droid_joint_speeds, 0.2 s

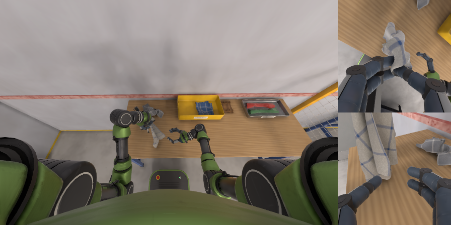R joints 1 -3 77 65 -107 -9, 420 -10 132, 31 86 -40, 94 -33 2, 41, tips 0 -30 146, 12 29 147, -12 28 147. L joints -3 -9 141 36 -96 137, 405 128 338, 13 -8 -99, 49 -86 13, 0, tips 0 6 142, 12 -6 145, -12 -5 144. Torso joints 837. Base. Head 0 58. Camera 101 0 978, 53 0 -85, 0 -100 0

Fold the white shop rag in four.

[-0.10, -0.01, -0.02, 0.03, 0.10, 0.02, 0.67, 0.000, 0.000, 0.000, 0.000, 0.000, 0.000, 0.000, 0.000, 0.000, 0.00, 0.00, 0.00, 0.00, 0.00, 0.00, 1.00, 0.000, 0.000, 0.000, 0.000, 0.000, 0.000, 0.000, 0.000, 0.000, 0.000, 0.000, 0.000, 0.00, 0.00, 0.00]
